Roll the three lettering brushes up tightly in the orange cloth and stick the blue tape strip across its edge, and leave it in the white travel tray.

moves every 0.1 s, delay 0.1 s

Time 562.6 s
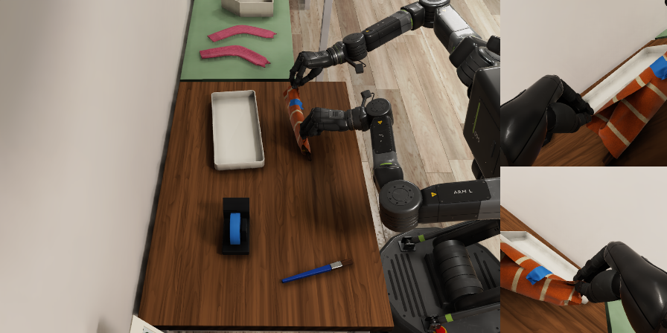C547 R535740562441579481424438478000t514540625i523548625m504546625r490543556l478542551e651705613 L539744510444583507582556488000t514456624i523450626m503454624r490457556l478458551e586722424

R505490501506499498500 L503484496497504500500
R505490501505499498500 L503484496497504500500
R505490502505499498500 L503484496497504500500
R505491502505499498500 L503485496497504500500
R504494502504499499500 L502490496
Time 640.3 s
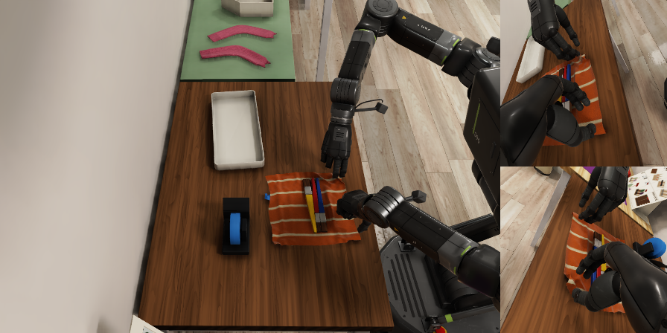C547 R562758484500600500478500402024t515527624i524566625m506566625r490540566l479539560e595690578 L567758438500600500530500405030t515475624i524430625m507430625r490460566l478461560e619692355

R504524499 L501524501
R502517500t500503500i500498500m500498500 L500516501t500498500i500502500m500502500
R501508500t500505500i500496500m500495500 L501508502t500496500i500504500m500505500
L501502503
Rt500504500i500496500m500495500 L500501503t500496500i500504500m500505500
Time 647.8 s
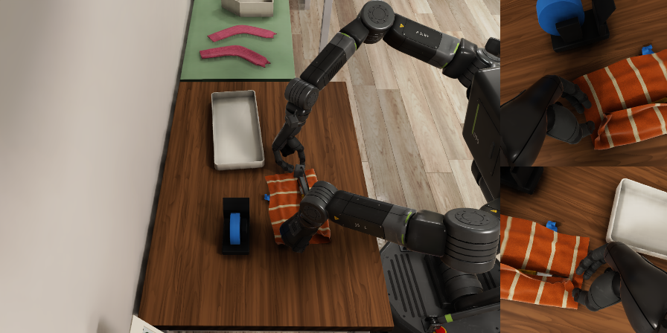C547 R532756492544584468413549509026t515526624i524568625m506568625r490541566l478539560e588681559 L534757430541584535586451518024t515473624i524434625m506433625r490460566l479461559e601684376

R510483514500492507500m500507500 L510484507497507509500t500517500i500483500m500484500
R512490513501489509500 L512491514496510513500t500516500i500484500m500485500
R513495514501487511500 L512497518495511514500i500490500
R514494514501486512500e514499525 L511497521494510514500e503491501
R515494514501487512500e514505527 L511498525493507513500e497493508
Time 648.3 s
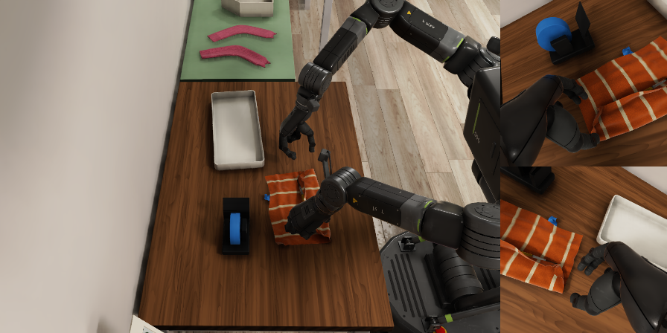C547 R537751499534591477406533492039t515520624i524574625m506574625r490541566l478539560e595676570 L538753437526594522596472506063t515492624i524414625m506414625r490460566l479461559e605677374

R515494514501487511500 L510498529491503512500e493491516
R514494514501487511500 L509498532491501511500e489487526
R514494514501486511500 L509500533490501511500
R514494513500486511500 L509500531490501511500
R515495513500487511500 L508500529491501510500
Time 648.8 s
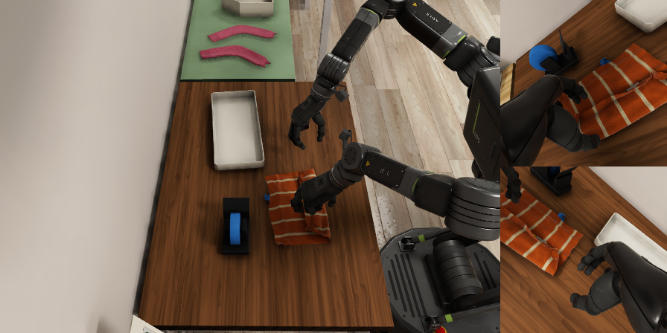C547 R544749507519597485406513468039t515520624i524574625m506575625r490541566l478539560e604677583 L542753452505600505600494505064t515493624i524414625m506414625r490460566l479461559e600671387

R515495513501487512500 L505499518495501506500
R514495512501488511500 L502499506
R510496507501493506500e512510515
R504498501500497502500e504506506
L501499499
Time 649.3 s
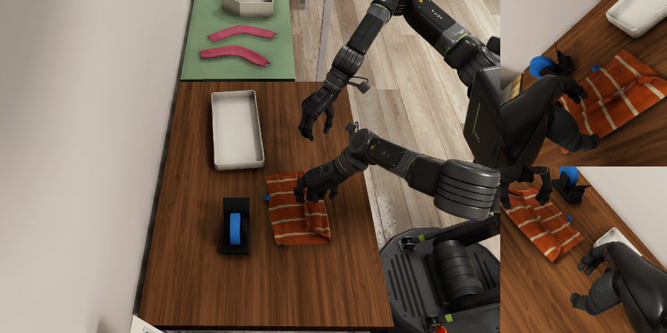C547 R549747512506599488412500453039t515520624i524574625m506575625r490541566l478539560e612681592 L543753457500600500600500504064t515493624i524414625m506414625r490460566l479461559e598670393

hold
L501499499500500501500
hold
R501498499 L501499499
R501498499
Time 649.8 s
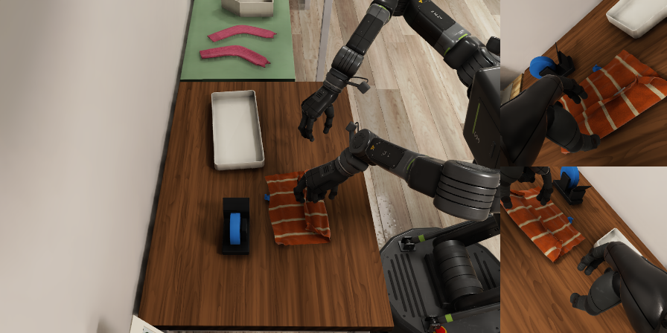C547 R549747512506599488412500453039t515520624i524574625m506575625r490541566l478539560e612681592 L543753457499600500600501504064t515493624i524414625m506414625r490460566l479461559e598670392

R501498499
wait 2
L502505500500499499500t500504500i500495500m500495500
L502511501500498499500e495504508
L501515501500498500500t500504500
L501514501i500499500
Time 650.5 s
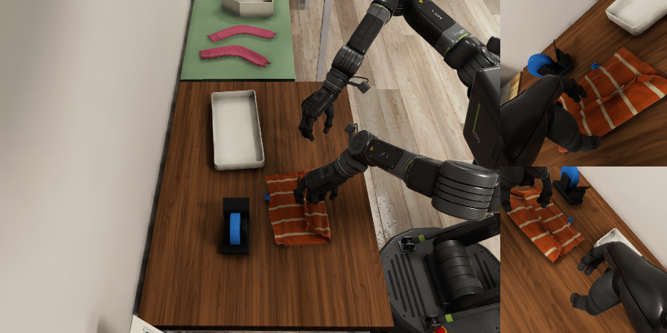C547 R549747512506599488412500453039t515520624i524574625m506575625r490541566l478539560e612681592 L543756458500600500600500506071t515496624i524409625m506410625r490460566l479461559e596671395

L501514499500499500500
L502513499
L501513499
L501512500
L501507500e497509497
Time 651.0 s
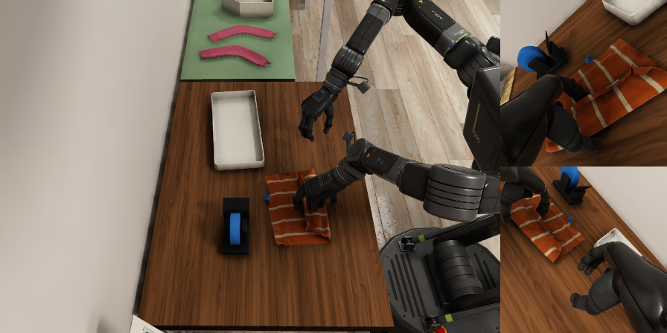C547 R549747512506599488412500453039t515520624i524574625m506575625r490541566l478539560e612681592 L543764458501600500600499507073t515497624i524409625m506409625r490460566l479461559e594676396

hold
hold
Lt500497500i500503500m500503500
L501499499t500491500i500508500m500509500
Lt500488500i500512500m500512500
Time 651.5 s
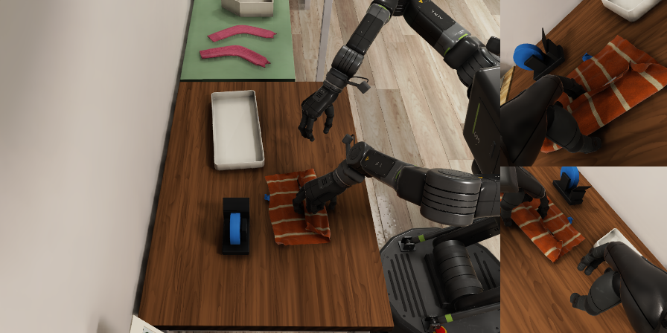C547 R549747512506599488412500453039t515520624i524574625m506575625r490541566l478539560e612681592 L543765458500600500600500507068t515495624i524412625m506412625r490460566l479461559e593678395

Lt500488500i500512500m500512500
Lt500489500i500512500m500512500
Lt500490500i500511500m500511500
Lt500492500i500505500m500505500
Lt500501500i500502500m500501500
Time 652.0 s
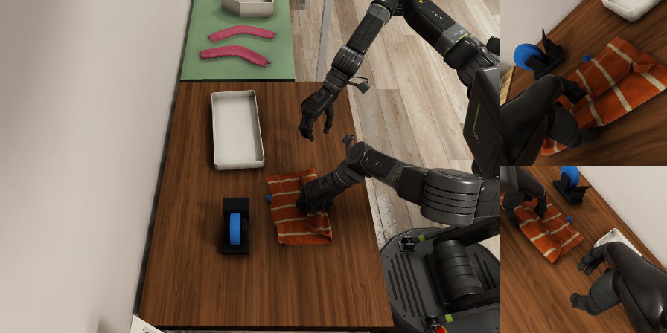C547 R549747512506599488412500453039t515520624i524574625m506575625r490541566l478539560e612681592 L543765458500600500600500507042t515483625i524426626m506427626r490460566l479461559e593677395

Lt501495499i499505499m500503499r500500499
Lt501491499i499507499m500506499r500500497l500500498
Lt501491499m500505499l501500497
L502500499r500500497
Lm500504499r500500497l501499497
L502500499
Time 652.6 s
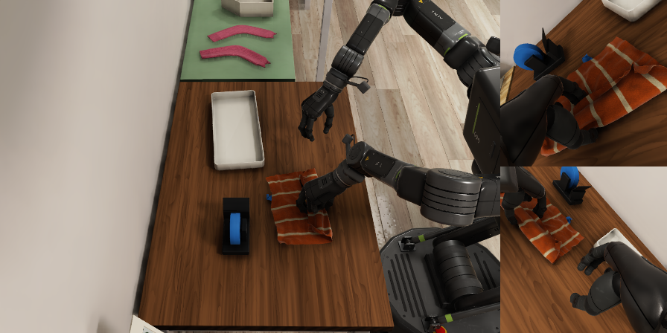C547 R549747512506599488412500453039t515520624i524574625m506575625r490541566l478539560e612681592 L543765458500600500600500507041t515483625i524427626m506428626r491460563l479461557e593677395

Lr499500497l500500498
L503500499r499500497l500500498
hold
Lr500499498l500499499
L502500500l500499499
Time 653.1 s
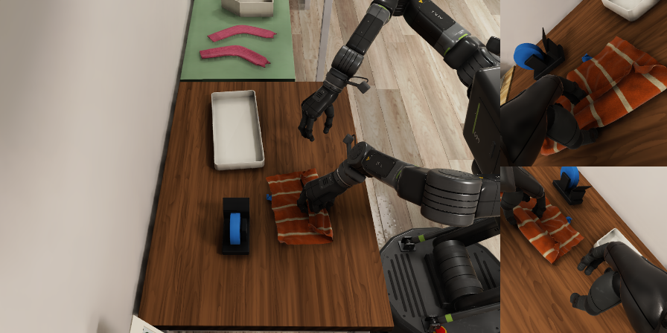C547 R549747512506599488412500453039t515520624i524574625m506575625r490541566l478539560e612681592 L544765458500600500600500507041t515483625i524426626m506428626r490460559l479460553e593677395

hold
L503500500r500499499l500499499
Lr500499499
hold
Lr500499499
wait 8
L502500499
L504500499 B503500500
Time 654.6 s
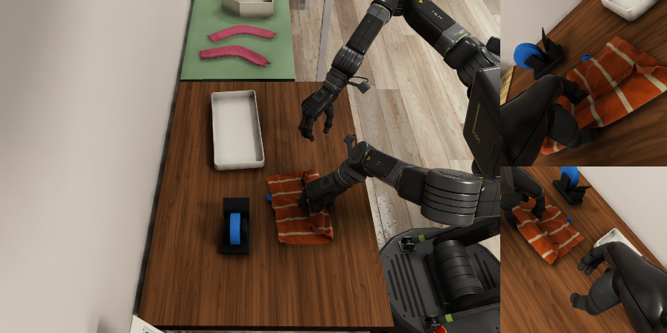C547 R549747512506599488412500453039t515520624i524574625m506575625r490541566l478539560e612681592 L544765458500600500600500507041t515483625i524426626m506428626r490458557l478459552e593677395

L507500499 B506500500
L508500500 B508500500
L511499500 B510501500
L514499500 B512501500
L514500500t501490499 B514500501
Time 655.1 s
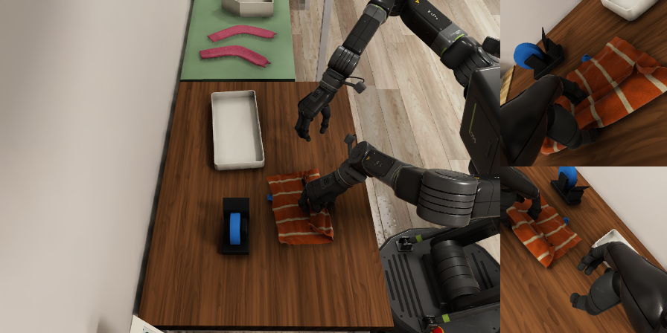C547 R545747512506599488412500453039t515520624i524574625m506575625r490541566l478539560e607681592 L545765458500600500600500507041t515484625i524427626m506428626r490458557l478459552e589677393

L515500501 B515500501
L516499501e501497502 B515501500
L516499501e501496503 B514501500
L515499500e501497501 B513501500
L514499500e500500502 B512500500
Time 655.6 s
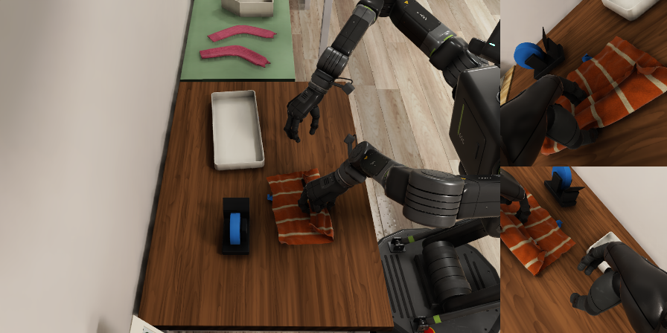C547 R537747511506599488412500453039t515520624i524574625m506575625r490541566l478539560e599681591 L545765458500600500600500508041t515483625i524427626m506428626r490458557l478459552e582675393

L511500500e500499502 B511500500
L509500501e500499500 B508500501
L506499500 B505500501
L504499499 B503500500
hold
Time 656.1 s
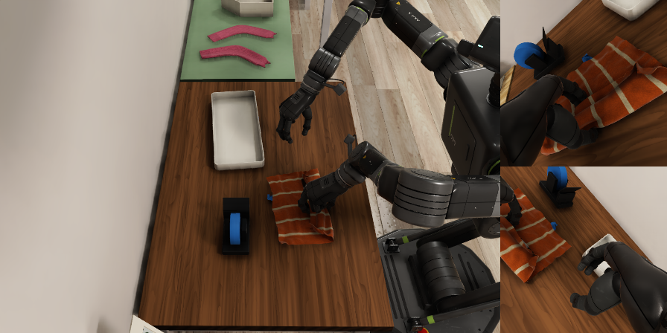C547 R532747510506599488412500453039t515520624i524574625m506575625r490541566l478539560e595681591 L545765457500600500600500508041t515484625i524427626m506428626r490458557l478459552e579675392

hold
hold
L499496499501500494500
R502499497500501501500 L497493499501500487500
R506499488500504505500 L496492499501500484500i499506499m500505499
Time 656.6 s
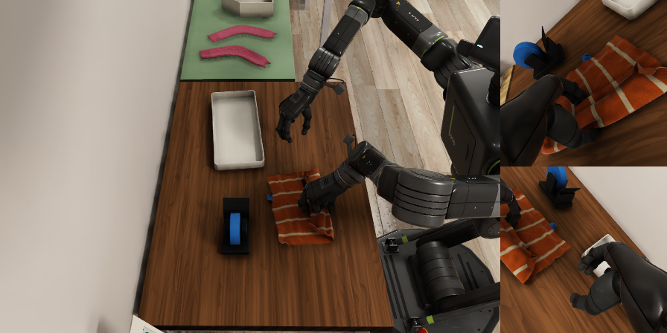C547 R532747510506599488412500453039t515520624i524574625m506575625r490541566l478539560e595681591 L544764457507600500599493508041t515484625i524427626m506428626r490458557l478459552e579674391

R511498479501508509500 L497493499501500484500
R514498474501510511500 L497494499502500484500
R514498473500510512500 L497495499502500484500
R513499473499510511500e480500480 L496495499502500484500e497507502
R513499473499510511500e477499475 L496496499501500484500
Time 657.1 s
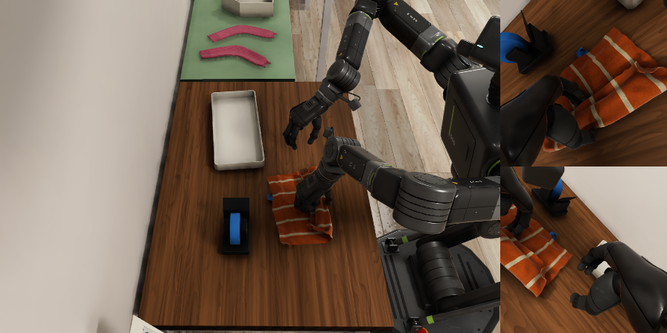C547 R537747499487599489407484467039t515520624i524574625m506575625r490541566l478539560e589680584 L543762457536593503593464507041t515484625i524427626m507429626r490458557l478459552e579677390

R513498473500510512500 L496496499501500484500
R514499472500510512500 L497497500501500484500
R513499472500510512500 L497497499501500484500
R513499473500510511500 L497498499502500484500
R513499473500510511500e475501444 L496498499502500484500
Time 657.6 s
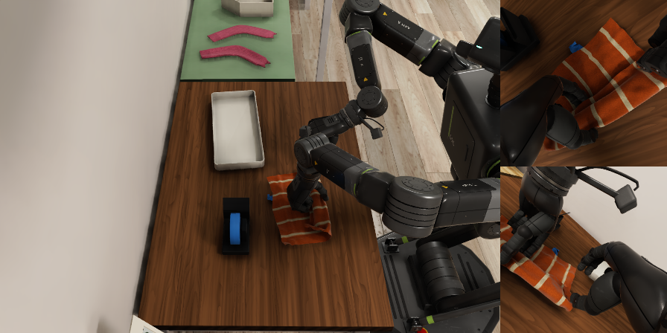C547 R543746485465593492408464484039t515520624i524574625m506575625r490541566l478539560e574681563 L542760457562578505578438506041t515484625i524427626m507429626r490458557l478459552e575684394

R513500475500509511500 L496498500501501485500
R509499484500506507500 L496499500501501485500
L497500500501500484500
L496500500501500484500
L497499501501500485500
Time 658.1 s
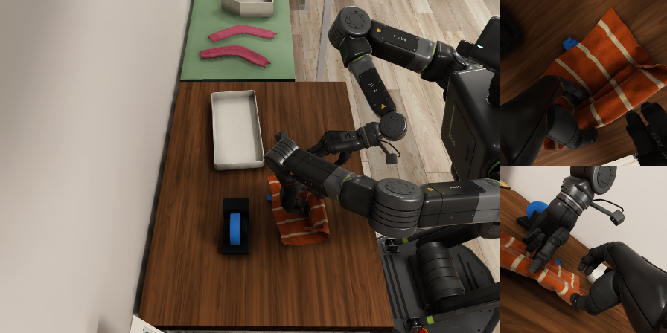C547 R547746477453588497412453494039t515520624i524574625m506575625r490541566l478539560e568682548 L540759457582557506557418504041t515484625i524427626m507429626r490458557l478459552e570694403

L499499500501500491500
L501499500500500496500
hold
L501499500
hold
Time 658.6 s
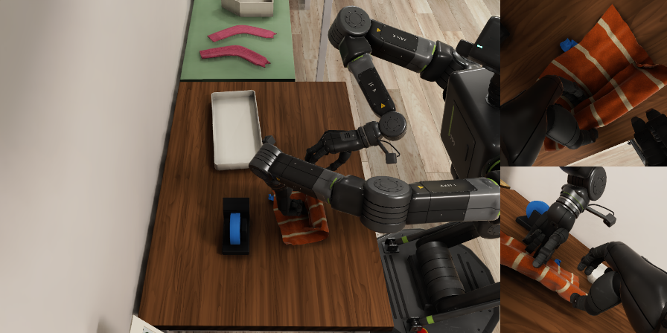C547 R547746477453588497412453494039t515520624i524574625m506575625r490541566l478539560e568682548 L540758457588547507546411503041t515484625i524427626m507429626r490458557l478459552e569697406

hold
hold
R500500500
hold
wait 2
R501504491500500501500
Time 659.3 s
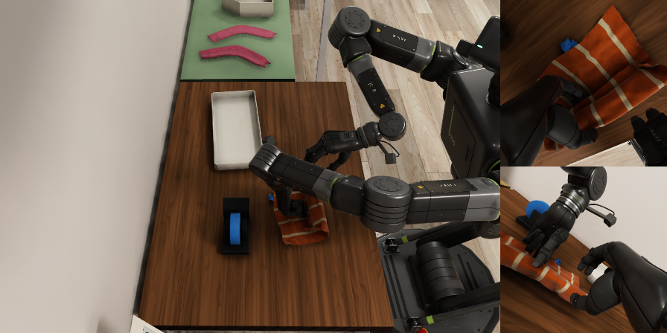C547 R546746477454588497412453494039t515520624i524574625m506575625r490541566l478539560e568682548 L540758457588547506546412503041t515484625i524427626m507429626r490458557l478459552e569697407

R500510483
R497513484
R495512490e496508489
R495512495e498506491
R495512497
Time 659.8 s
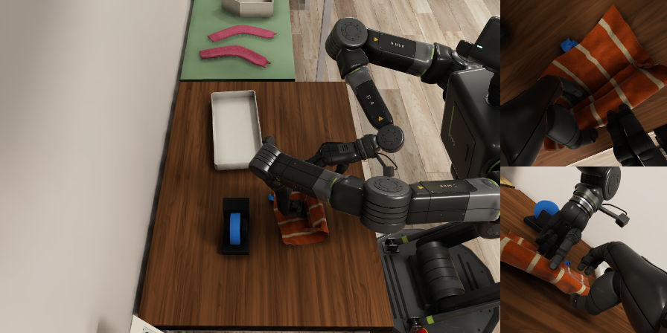C547 R544753471453588497412453494039t515520624i524574625m506575625r490541566l478539560e566687540 L539758457588547506546412503041t515484625i524427626m507429626r490458557l478459552e569697407

R497507498
R499502500
hold
Rt500503500i500498500m500497500
Rt500505500i500495500m500495500
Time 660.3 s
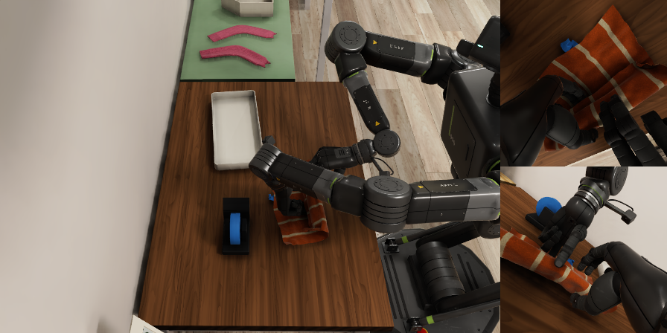C547 R543755470453588497412453494039t515520624i524574625m506574625r490541566l478539560e565688540 L539758457588547506547412503041t515484625i524427626m507429626r490458557l478459552e569697407

Rt500505500
Rt500504500i500495500m500495500
Rt500504500i500495500m500495500
Ri500495500m500495500
Rt500504500i500495500m500495500
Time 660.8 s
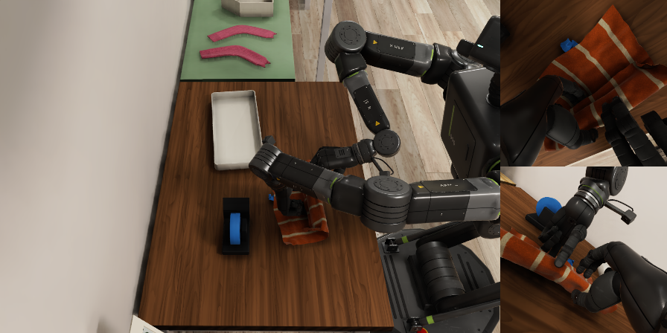C547 R543755470453588497412453494024t515527624i524566625m506566625r490541566l478539560e565688540 L539758457588547506547412503041t515484625i524427626m507429626r490458557l478459552e569697407

Rt500504500i500495500m500495500
Rt500504500i500495500m500495500
Rt500504500i500495500m500495500
Rt500504500i500495500m500495500
Rt500504500i500496500m500496500
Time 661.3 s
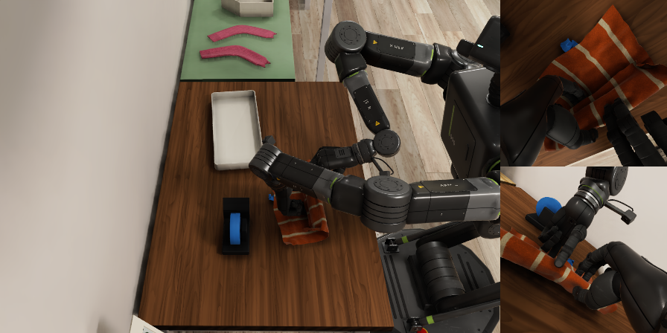C547 R543755470453588497412453494011t515532624i524558626m506559625r490541566l478539560e565688540 L540758457588547506547412503041t515484625i524427626m507429626r490458557l478459552e569697407

Rt500504500
Rt500506500
Rt500506499i499496499m500497499l501500499 Li500506499
Rt501510497i498494498m500494498r500500497l501500497
Rt500507498i499496499m500497499r500499500l501500500
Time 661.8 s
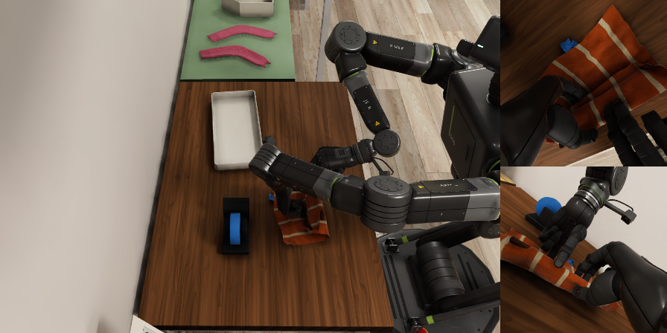C547 R543755470453588497412453494010t515532625i524557626m507557626r490541565l479539559e565688540 L540758457588547506547412503040t515483625i524428626m507429626r490458557l478459552e569697407

Rt501512497i499495498m500496498r500500499l500500499
Ri499495498r500500497l500500498
Rr500500497
Rr500500497
Rr500500497l501501498
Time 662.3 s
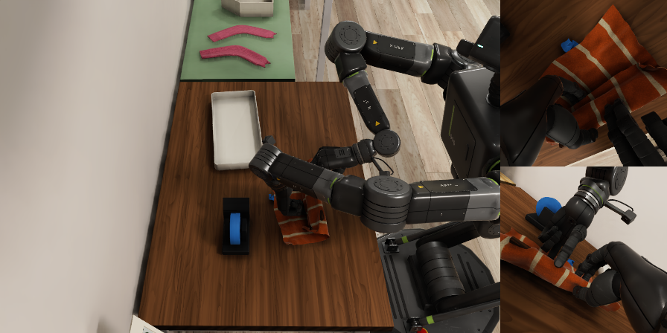C547 R543755470453588497412453494010t514532625i524558626m507557625r490540562l479539556e565688540 L540758457588547506547412503040t515483625i524428626m507429626r490458557l478459552e569697407

Rl501501498
Rr500501497l501501498
Rl500501498
Rr500501498
hold
Rr500501499l500500499
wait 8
Li499504499m500503499r500500501l500500501
L502498500t500496499i499499499m500498499r500501502l501501503
Lt500501500i500494500m500492500r500502506l500501503
